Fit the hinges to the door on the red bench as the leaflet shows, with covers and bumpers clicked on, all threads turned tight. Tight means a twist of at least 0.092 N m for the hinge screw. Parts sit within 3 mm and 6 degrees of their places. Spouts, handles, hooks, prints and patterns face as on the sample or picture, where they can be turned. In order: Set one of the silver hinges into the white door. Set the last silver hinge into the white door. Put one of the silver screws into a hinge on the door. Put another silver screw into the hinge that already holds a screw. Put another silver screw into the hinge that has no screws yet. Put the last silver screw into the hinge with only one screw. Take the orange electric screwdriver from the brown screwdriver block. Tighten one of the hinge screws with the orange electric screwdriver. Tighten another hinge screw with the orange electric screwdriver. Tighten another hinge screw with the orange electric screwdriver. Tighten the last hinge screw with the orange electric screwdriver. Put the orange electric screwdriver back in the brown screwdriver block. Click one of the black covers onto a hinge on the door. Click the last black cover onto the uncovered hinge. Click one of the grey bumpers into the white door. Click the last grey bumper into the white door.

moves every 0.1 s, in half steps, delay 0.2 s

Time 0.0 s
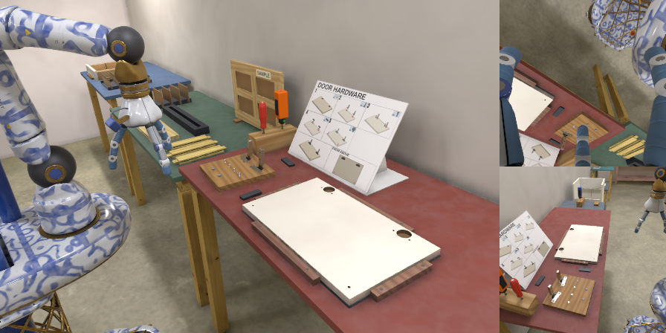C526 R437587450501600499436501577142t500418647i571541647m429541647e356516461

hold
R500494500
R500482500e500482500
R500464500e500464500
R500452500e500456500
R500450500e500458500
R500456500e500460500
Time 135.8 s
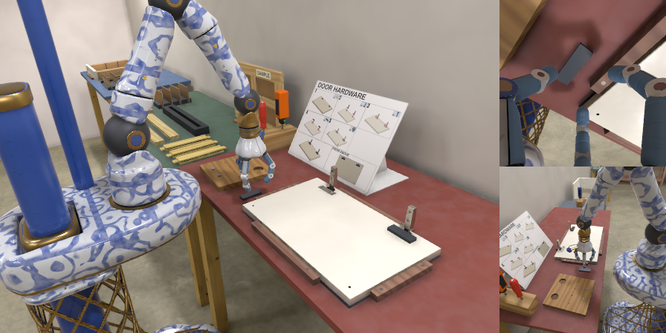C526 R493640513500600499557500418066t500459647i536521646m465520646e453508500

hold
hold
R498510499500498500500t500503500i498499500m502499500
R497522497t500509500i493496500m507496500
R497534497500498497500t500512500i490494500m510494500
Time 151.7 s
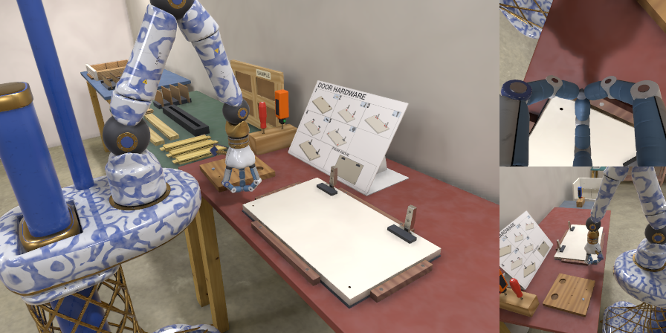C526 R488642502500600501586500551008t500486632i510505632m490505632e457506485

R522502459e511502481
R514504475e508504488
R506502490e503502497
R501498498498502499500e499500502
hold
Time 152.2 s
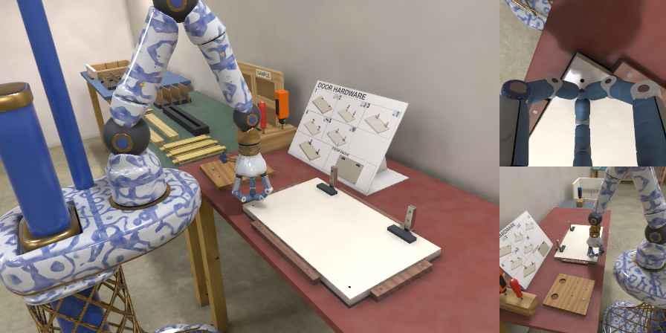C526 R494642490500600500586500551008t500486632i510505632m490505632e460507477

hold
R500500500
R499504502
R497512503500498500500
R496516505
R497518503
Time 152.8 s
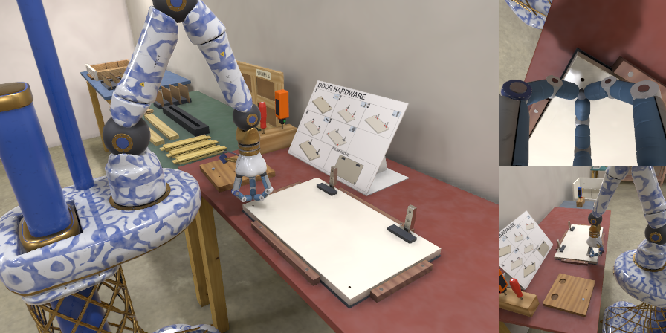C526 R494643490501600500586500551008t500486632i510505632m490505632e461507478

R498516499
R500512500
R500508500i499498499m501499499
hold
hold
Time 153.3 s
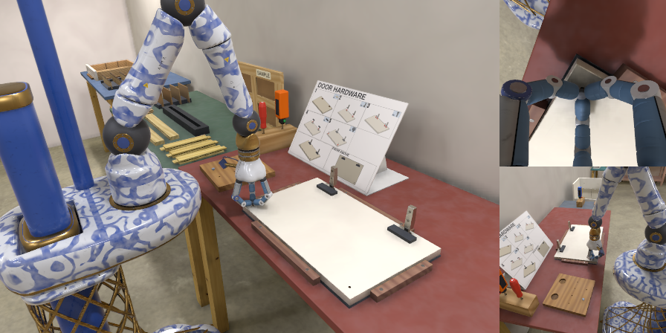C526 R494647490500600500586500551008t500486632i510505632m490505632e464509479

R500502500
Rt500501500i499500500m501500500
R500498500t500499500i500501500m499500500
R500494500t500498500i501501500m499501500
R500490500t500498500i502501500m498501500
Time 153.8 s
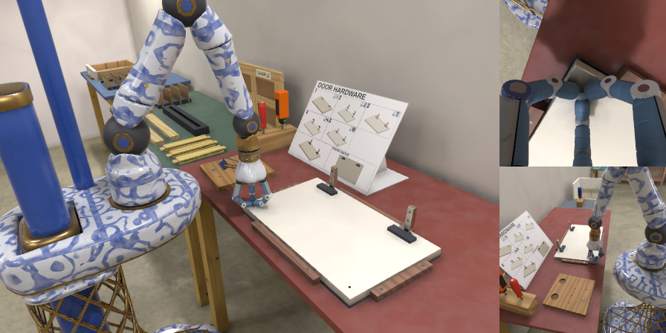C526 R494647490500600500586500551008t500486632i510505632m490506632e464509479

R500488500t500498500
Rt500499500i503501500m498501500
Ri502501500m498501500
hold
R500498500i501501500
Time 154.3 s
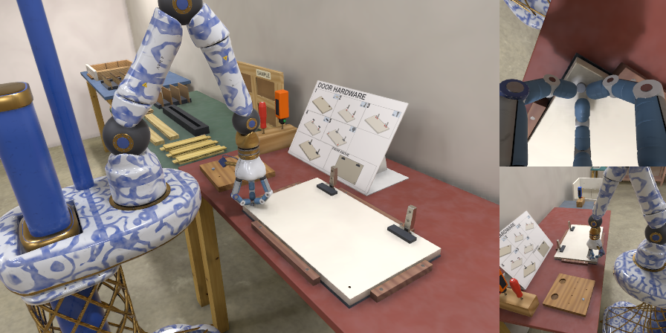C526 R494645490501600500586500551014t500484632i513507632m487507632e463508478

Rt500503501i498499501m502499501
R501500498t500505500i496498500m504498500
R501500498501500498500t500505500i496498500m504498500
R501500498t500505500i495498500m505498500
R498502499t500504500i496498500m504498500
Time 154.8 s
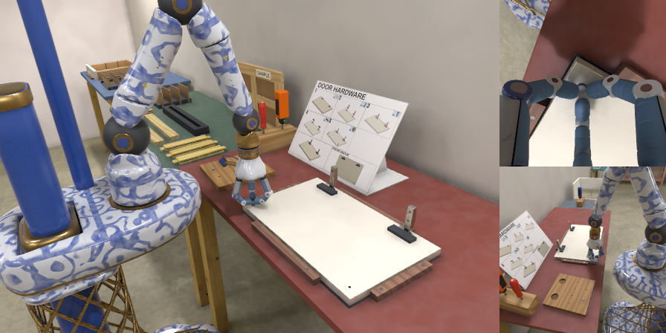C526 R494645490501600500586499551008t500488632i511506632m489506633e463508478

R500510500t500504500i496498500m505498500
R500516500t500505500i495497500m505497500
R500518500t500502499i496498498m503498498
R498520499t500506496i492496494m508495494
R500524500t500514490i482490484m518490484
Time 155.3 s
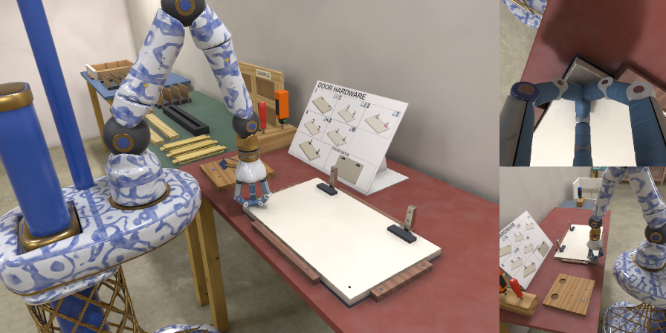C526 R494647490501600500586499551000t500492633i507504633m493504633e464509479

R500526500t500520484i475485474m525485474
R500526500t500519485i475486474m525485474
R500524500i475486475m524485475
Rm524485476
hold
R500522500t500518486i475486476m523485476
R500508500t500510492i483490485m515490485
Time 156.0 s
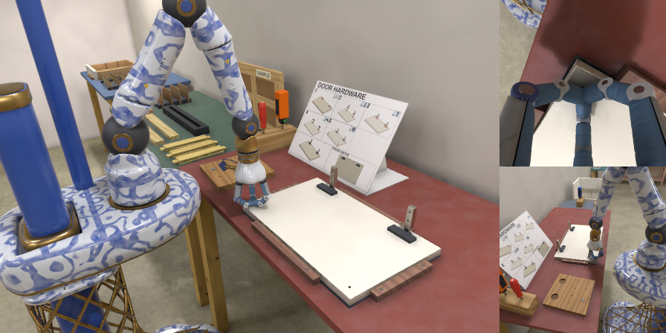C526 R494648490502600500586498551000t500494630i506504630m495504630e465510479

R500494500t500494499i501501497m498500497
R500482500t500482504i514508502m485508502
R497472503t500481505i516510503m483509503
R487470521t500487503i513508503
R478470544
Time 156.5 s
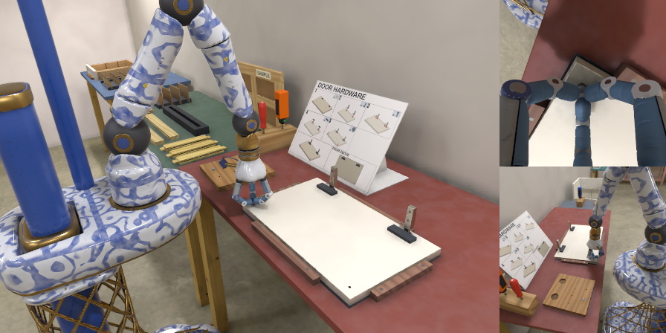C526 R494645490501600500586499551014t500483632i513507631m488507630e463509478

R465476565
R457486581
R454496590
R452500593
R452500593
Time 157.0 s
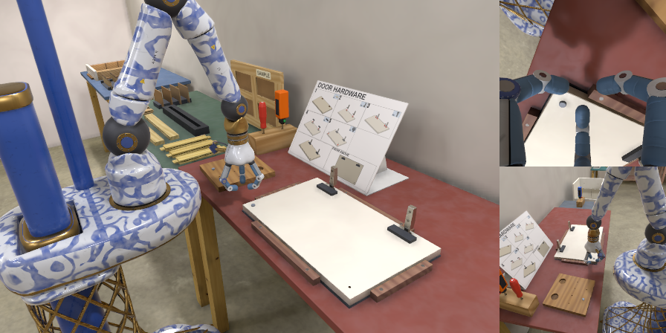C526 R484639509502600500586499551035t500475633i522513632m478512633e453504487

R452500593
R452502593
R450502592
R452502593
R453504592
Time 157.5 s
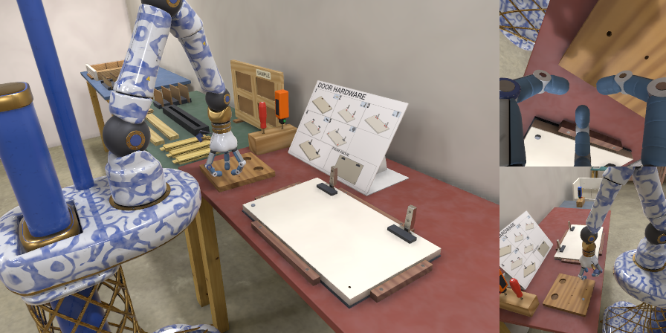C526 R472640532501600500586499551035t500475633i522513632m478513633e449505498

R457508584
R463512568
R474516549
R484516531
R493510515
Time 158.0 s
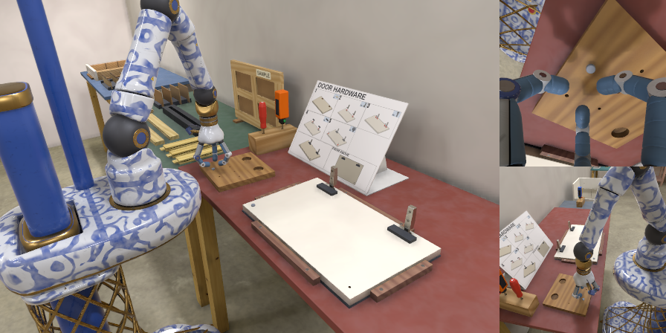C526 R460642554501600500586499551035t500475633i522513632m478513633e444510512

hold
hold
hold
hold
R500510500499500502500t500504500i498499500m503499500
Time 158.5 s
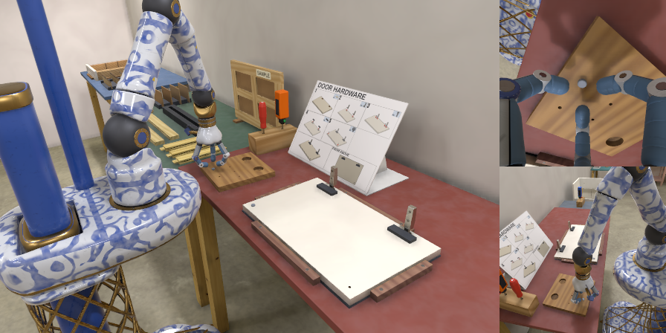C526 R459643557501600501586499551035t500475633i522513632m478513633e444512515

R500518500t500506500i496498500m505498500
R500522500i496498500m505497500
R500522497t500504500i496498500m504497500
R501516498t500503500i496497500m504497500
R500510500t500503500i496497500m505497500
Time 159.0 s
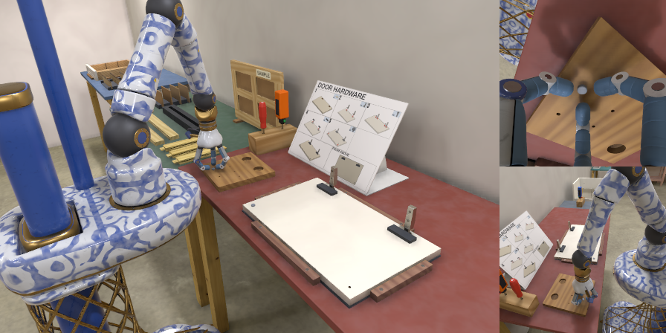C526 R459648557500600500586500551024t500481633i518511633m483510633e446515518

Rt500504500i496497500m505497500
Rt500504500i496498500m505498500
Rt500504500i496498500m505498500
Rt500504500i496498500m505498500
Rt500504500i496498500m504497500
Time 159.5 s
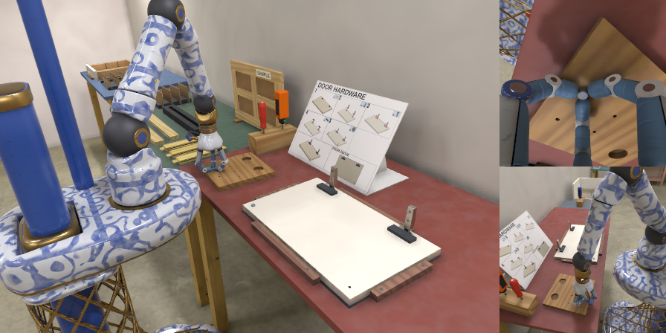C526 R459649557500600500586500551010t500486633i512507633m490506633e446515519

Rt500500499i498499499m501499499
R500498500t500501499i498499498m502498498
R500492500t500501498
R501486498m502499498
R501482496
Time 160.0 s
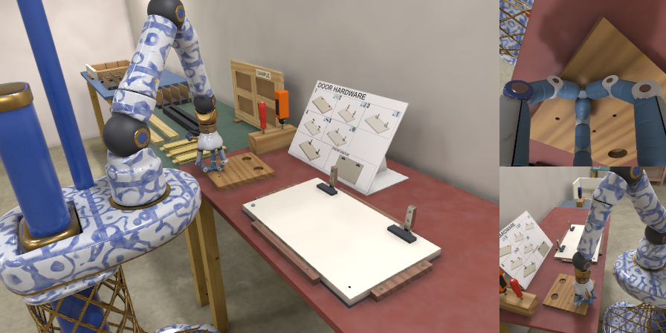C526 R459648557500600500586499551008t500487633i511506633m491505633e446515519

R510472482
R521464463
R535470438
R545482417
R550490408
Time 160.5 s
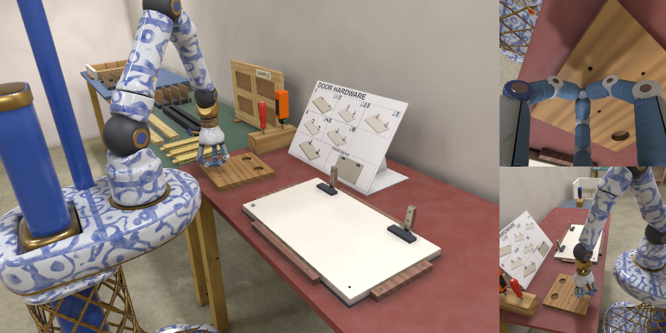C526 R462642551501600501586499551008t500487632i511506632m491505632e445511512

R551496404
R552500402
R554500404
R554500404
R552500405
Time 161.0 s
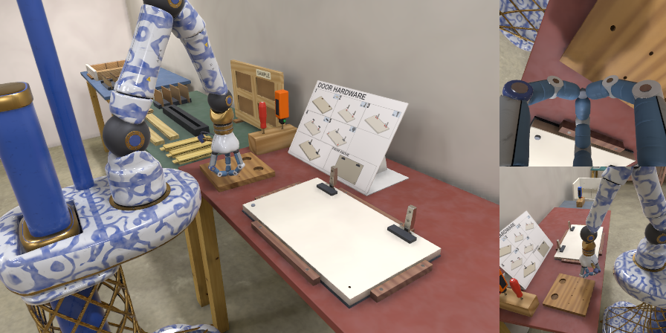C526 R478640523500600501586499551008t500487632i511506632m491505632e451505494

R552500405
R552500405
R552500402
R552500402
R554500404
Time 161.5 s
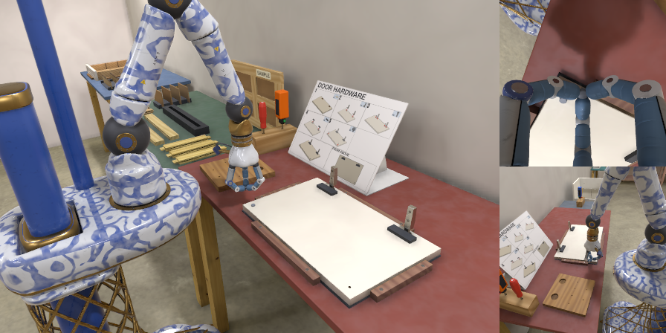C526 R492640496500600500586500551008t500487632i511506632m491505632e457505480

R554500407
R554500407500500500500
R554500404e522516440
R555502402
R555502402
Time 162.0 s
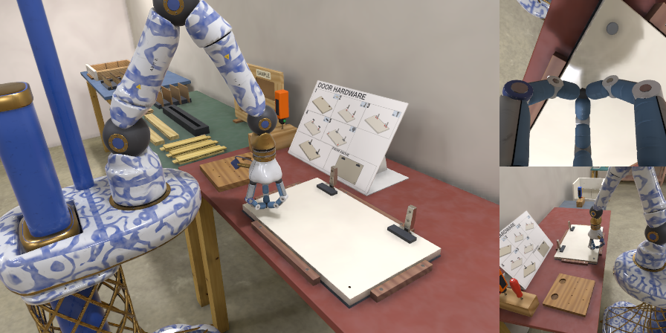C526 R507640469500600501586500551008t500487632i511506632m491505632e464509465

R552500405
R554500404
R554500404
R554502404
R554502404
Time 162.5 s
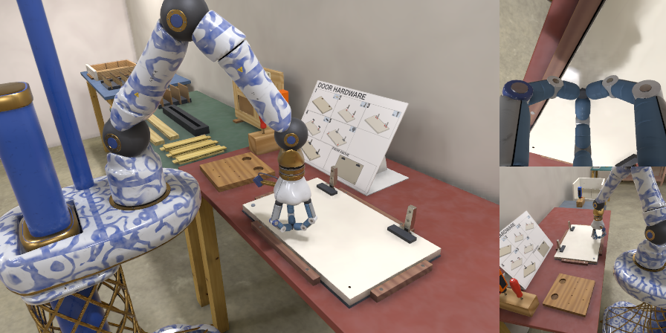C526 R521641443499600500586500551008t500487632i511506632m491505632e469516451

R552500405
R554500404
R552502405
R549504413
R544504424
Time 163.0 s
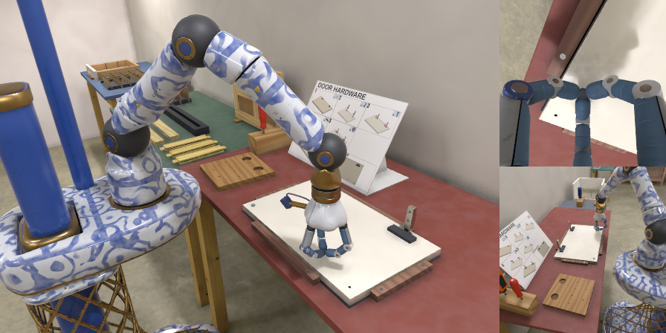C526 R534641418499600500586501551008t500487632i511506632m491505632e474525440

R533504444
R521506463
R511504481
Ri498498498
R500500500498500499500
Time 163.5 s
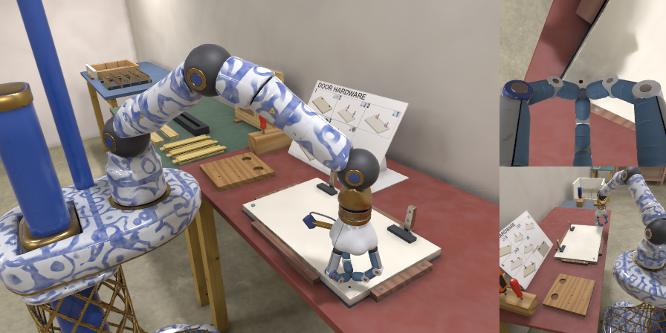C526 R543642402499600500586501551008t500487632i511506632m491505632e480538431

hold
hold
R499506502498500499500
R497514503
R497518503
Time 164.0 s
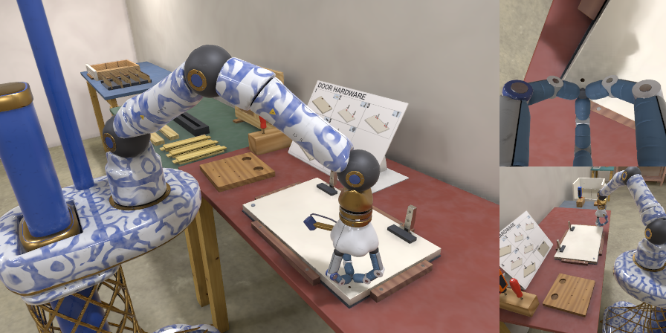C526 R543643402500600499586500551008t500487632i511506632m491505632e480538431

R499516502
R498512499
R498510499
R500508500
hold
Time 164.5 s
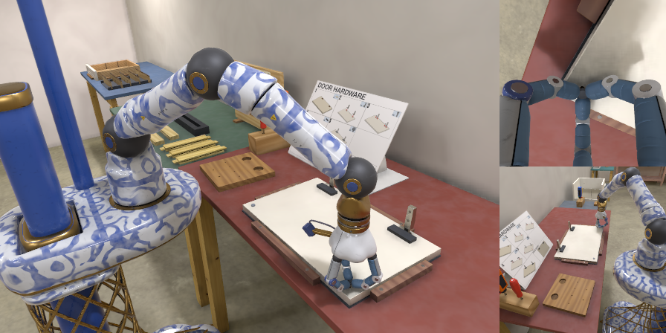C526 R543647402500600499586500551008t500487632i511506632m491505632e481539431

hold
hold
Rt500501500i499499499m501500499
Rt500501500i499500500m501500500
R500498500t500499500i501500500m499500500
R500494500t500498500i502501500m498501500
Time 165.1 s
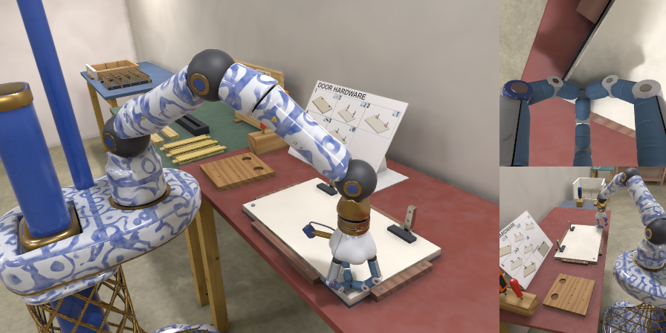C526 R543647402500600499586500551008t500487633i511506632m491505632e481539431

R500488500t500497500i502501500m498501500
R499488502m498501500
R499492502m497502500
R500496500
Ri500501500
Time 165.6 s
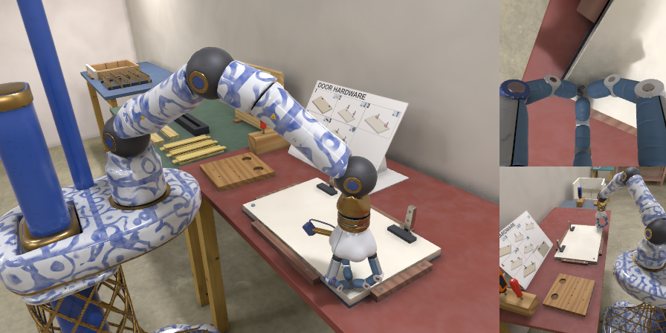C526 R543646402500600499586500551013t500484633i513507632m489506633e480538431

hold
Rt500503500i497499500m502498500
R500500500501500498500t500505500i496498500m504497500
Rt500505500i496498500
Rt500505500i496498500m504498500
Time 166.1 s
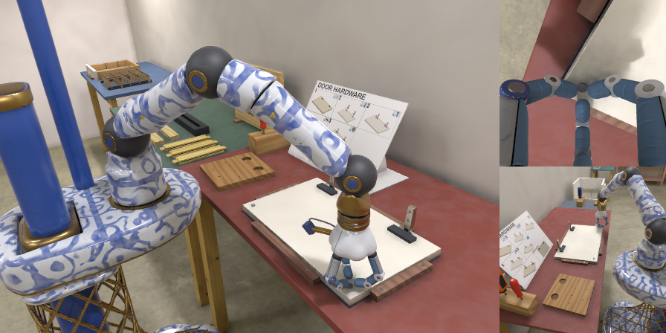C526 R543645402501600499586500551011t500487633i512507633m488506633e480538431

R500502500t500505500i496497500m505498500
R500512500t500505500i496497500m505498500
R500520500t500505500i496497500m505497500
R500522500t500502498i497499498m503498498
R500526500t500510493i487493490m512492490
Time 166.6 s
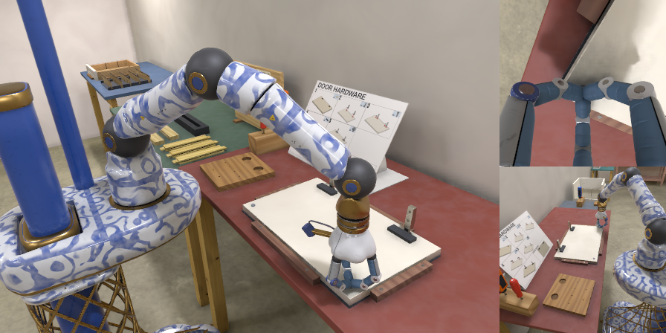C526 R543647402501600499586499551000t500493633i507504633m493504633e480539431

R500532500t500517486i479488479m521487479
R500536500t500521483i474485472m525485472
Rt500519485i475486475m524485475
hold
hold
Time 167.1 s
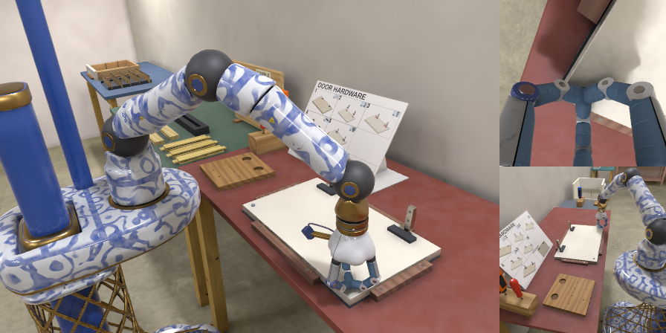C526 R543648402502600499586499551000t500495630i506504630m495504630e481540430

R502514501t500515488i478487479m521487479
R502496501t500501497i493496492m507495492
R500484500t500485502i511506500m488506500
R500472500t500478504i518511502m481510502
R500456500m483510503
R504442498
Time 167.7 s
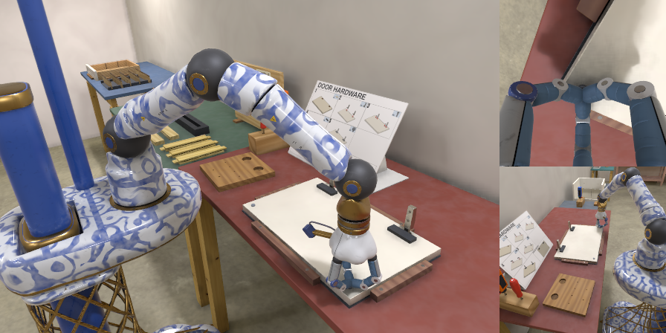C526 R543646402501600499586499551001t500491629i507504629m493504629e480539431

R508430497t500497500
R514422493t500499499
R519428490
R522442487t500500499
R522458487
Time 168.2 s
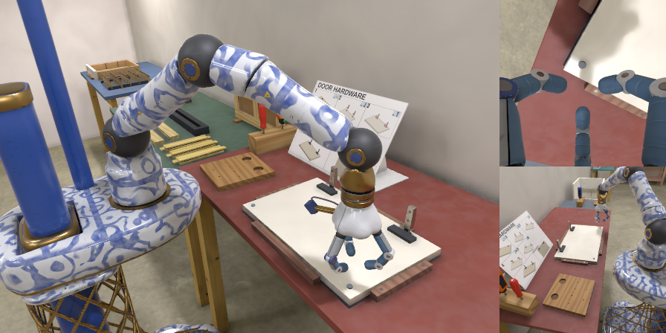C526 R545628401501600499586499551039t500472633i524514632m476514633e477532433

R518474489
R510488495
R504496498
hold
hold
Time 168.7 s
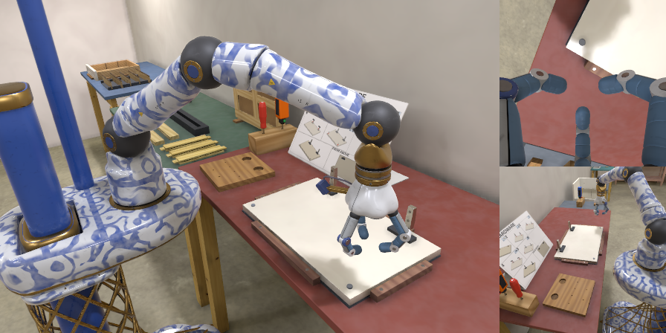C526 R549619398501600499586500551039t500472632i524514632m476514633e478534433

hold
hold
hold
hold
hold
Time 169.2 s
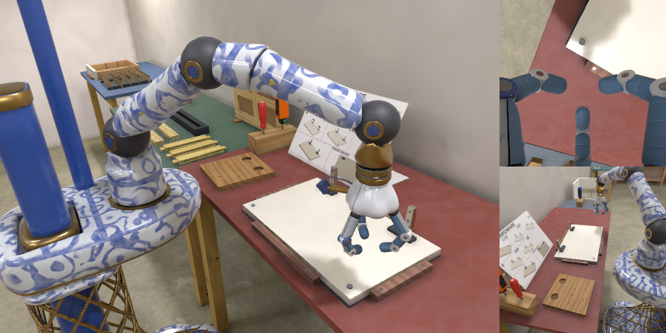C526 R549619398501600499586500551039t500472632i524514632m476514633e478534433

hold
hold
hold
hold
hold
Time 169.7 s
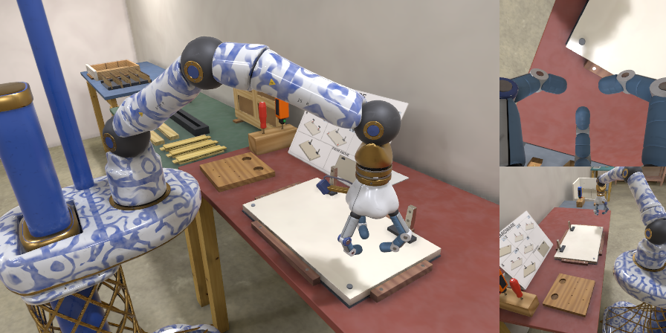C526 R549619398501600499586500551039t500472632i524514632m476514633e478534433

done
